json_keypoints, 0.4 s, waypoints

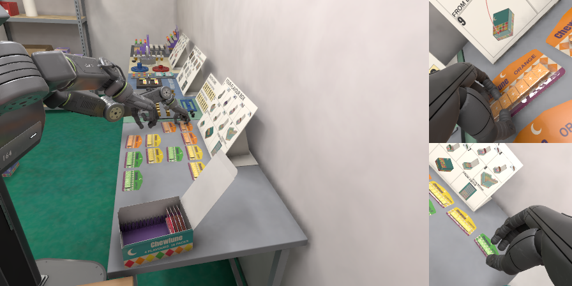R 462 102 262, 6 3 -100, 91 41 7, 13, tips 13 26 105, 20 52 105, 5 52 105, -8 34 55, -18 33 50. L 507 664 -1, 0 1 -100, -97 -24 0, 8, tips 15 -24 90, 15 -52 91, 5 -38 53, -9 -35 48, -18 -35 43. Base. Camera 672 -673 643, 1 87 -49, 100 2 6
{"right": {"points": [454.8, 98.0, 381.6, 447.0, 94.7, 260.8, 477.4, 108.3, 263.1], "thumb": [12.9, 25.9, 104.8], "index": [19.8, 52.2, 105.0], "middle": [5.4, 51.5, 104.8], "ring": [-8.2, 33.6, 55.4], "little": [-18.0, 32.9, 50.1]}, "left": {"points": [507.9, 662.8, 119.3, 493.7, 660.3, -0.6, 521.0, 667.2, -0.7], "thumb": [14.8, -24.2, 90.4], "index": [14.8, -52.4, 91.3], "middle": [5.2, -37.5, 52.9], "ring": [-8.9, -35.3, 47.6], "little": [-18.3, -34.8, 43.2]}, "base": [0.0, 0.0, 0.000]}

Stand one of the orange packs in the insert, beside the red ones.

{"right": {"points": [454.8, 98.0, 381.5, 447.3, 94.7, 260.7, 477.1, 108.1, 262.9], "thumb": [12.6, 25.6, 104.5], "index": [19.9, 51.6, 105.1], "middle": [5.4, 51.7, 104.8], "ring": [-8.1, 33.7, 55.8], "little": [-17.8, 33.1, 50.2]}, "left": {"points": [501.2, 628.7, 187.5, 495.0, 627.7, 67.3, 514.3, 632.9, 67.9], "thumb": [15.2, -30.7, 87.3], "index": [16.5, -44.0, 87.5], "middle": [5.2, -37.1, 53.5], "ring": [-8.6, -35.0, 47.7], "little": [-17.8, -34.4, 43.2]}, "base": [0.1, 0.0, 0.000]}
